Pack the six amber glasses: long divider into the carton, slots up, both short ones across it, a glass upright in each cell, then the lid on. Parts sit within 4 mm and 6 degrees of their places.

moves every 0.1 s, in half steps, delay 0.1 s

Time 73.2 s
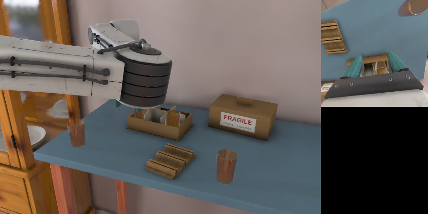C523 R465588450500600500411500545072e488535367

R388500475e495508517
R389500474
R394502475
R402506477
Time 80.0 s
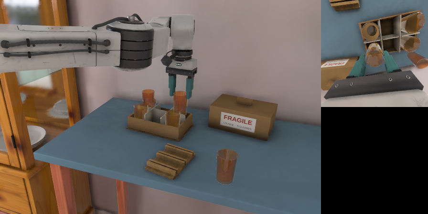C523 R514588474500600500411500545051e480526395

R499552499
R500532500
R500514500
hold
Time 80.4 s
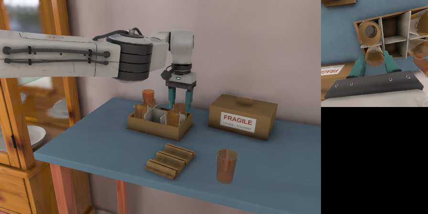C523 R514598474500600500411500545051e479533396

hold
R500500500500500500521
hold
hold
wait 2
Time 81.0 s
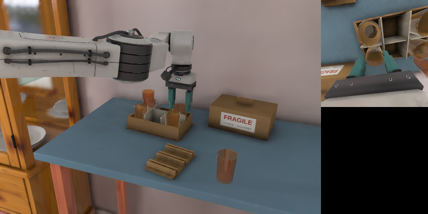C523 R514598474500600500411500545060e479533396

hold
hold
hold
R499496499e503490497
R501480496
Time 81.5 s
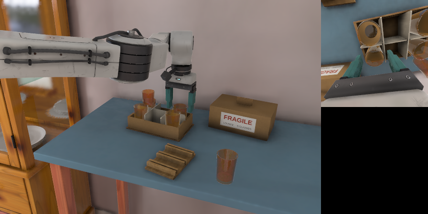C523 R514598474500600500411500545072e479534396

R504460490
R510446471500502500500
R517446448500506500500
R528460421500518500500
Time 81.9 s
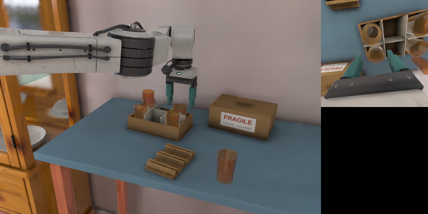C523 R515590470500600500411500546072e483528389

R532480405500532500500e531496402
R535496395500542500500e529500402
R535500395500546500500e520502400
R535500395499546501500e513504407
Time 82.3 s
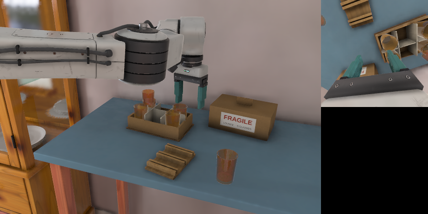C523 R521586453501600500422500563072e488528373

R535500395499546501500e508504410
R535500395500546500500
R535498395500546500500
R535498395501546501500
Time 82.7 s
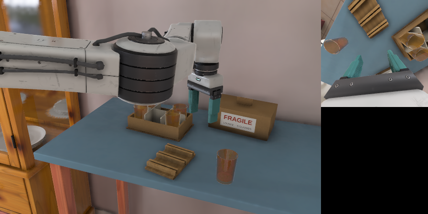C523 R528586430501600500448500585072e489529353

R534500396500546500500
R533504400499540501500e489504431
R529510411499532501500e488502441
R522518434500518500500e491506457
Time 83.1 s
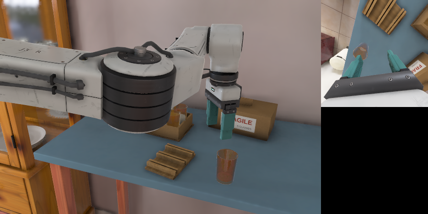C523 R535586409500600500477500597072e488531337

R512524460500508500500
R505520483
R503512494
R500508500
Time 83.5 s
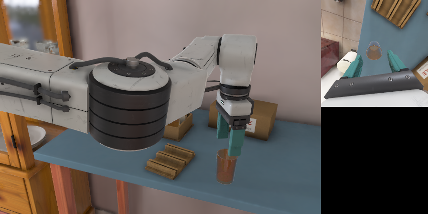C523 R538590399500600500487500599072e486533330

R500506500
hold
hold
hold
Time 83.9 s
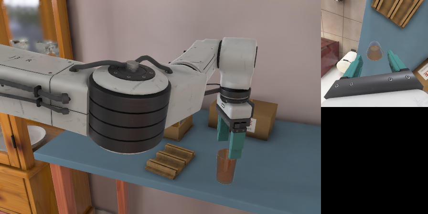C523 R539592399500600500486500599072e486534330

R499514501
R499530501
R500536500
R500528500
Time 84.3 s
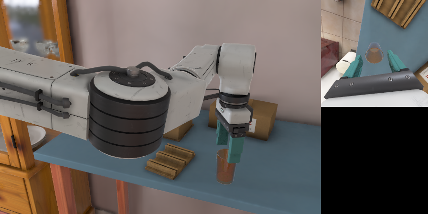C523 R539597399500600500486500599072e486537331

R500514500
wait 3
R500500500500500500475
hold
hold
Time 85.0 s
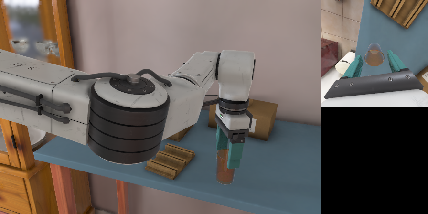C523 R539599399500600500486500599072e485538331

hold
hold
hold
hold
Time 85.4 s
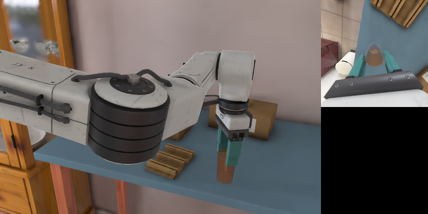C523 R539599399500600500486500599052e485538331

hold
R499488501500500500494
R497468503
R491444513e507466504
R478424531e511456512
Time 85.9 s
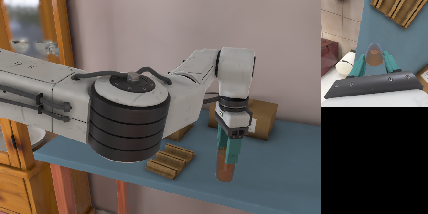C523 R538596399500600500486500599052e486537331

R463424553e511458523
R450440574e512468538
R441458587
R437472591
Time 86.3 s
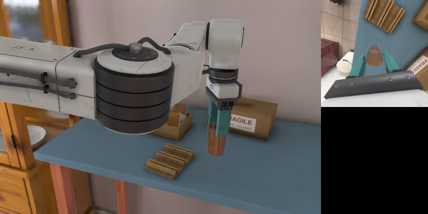C523 R531582409500600500486500599052e488528335

R436482593
R436488596e507490568
R435486597
R436486596
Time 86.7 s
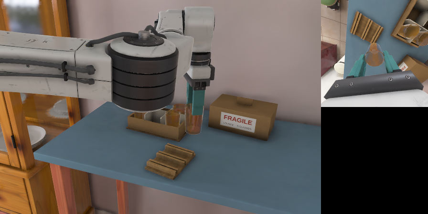C523 R518577429500600500486500599052e490527348

R434486594
R434486594e493490583
R437486594e489486584
R440488591e485488583
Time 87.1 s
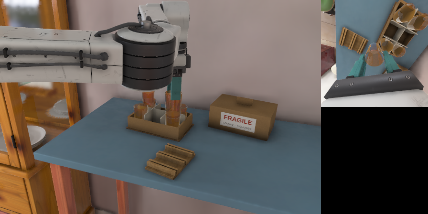C523 R504575449500600500486500599052e489525365

R448494577e484492572
R461502556
R479506532
R491510513
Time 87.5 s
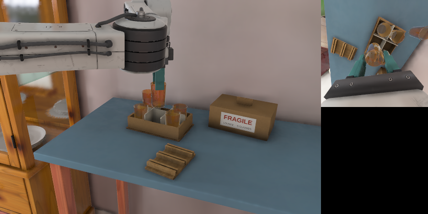C523 R494574466500600500486500599052e486523380

R499510501
R500506500
R500504500
hold
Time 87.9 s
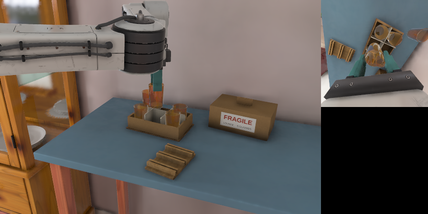C523 R493576467500600500486500599052e485525382

hold
hold
R500512500
R500530500
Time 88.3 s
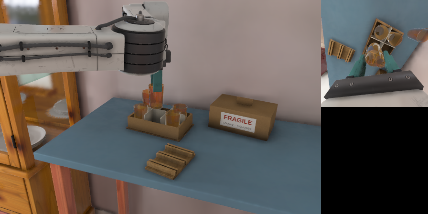C523 R493576467500600500486500599052e485525382

R500552500
R500566500
R499572499e496536499
R499568499e496530499
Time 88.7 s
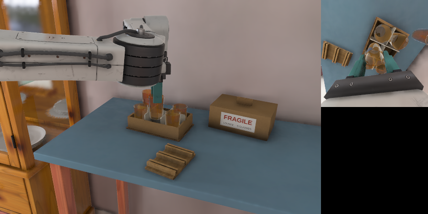C523 R493588468500600500486500599052e485531382

R501552499
R500534500
R500514500
hold
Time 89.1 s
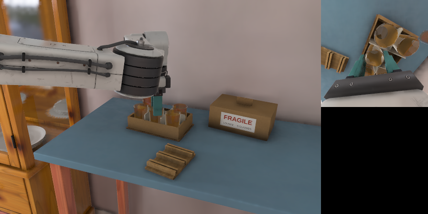C523 R493598467500600500486500599052e484536382

hold
R500500500500500500520
hold
hold
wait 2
